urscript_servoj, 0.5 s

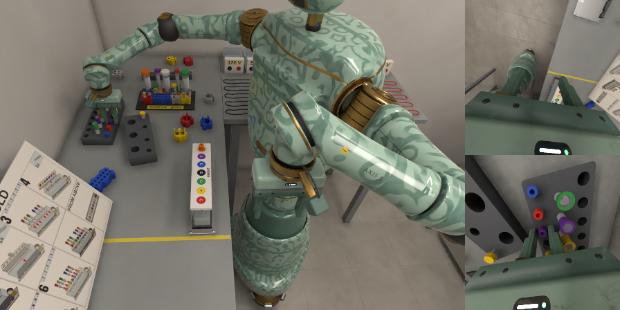R joints 82 52 -94 65 -117 89 -76, 533 -426 47, -1 1 -100, 89 -45 -1, 23. L joints 117 70 -86 117 163 -140 -11, 362 332 328, -1 0 -100, 90 -43 -1, 68. Torso joints 402. Base. Camera 619 559 805, -38 -59 -72, -87 50 5
servoj([1.4256, 0.8991, -1.6340, 1.1400, -2.0447, 1.5521, -1.3179]) # right
rq_move(202) # right
servoj([2.0423, 1.2145, -1.5041, 2.0448, 2.8478, -2.4365, -0.1926]) # left
rq_move(96) # left
set_torso([0.402])
set_base([0.000, 0.000, 0.0000])

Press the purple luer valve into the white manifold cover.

servoj([1.4270, 0.8981, -1.6343, 1.1381, -2.0445, 1.5538, -1.3198]) # right
rq_move(255) # right
set_base([0.000, 0.000, 0.0001])
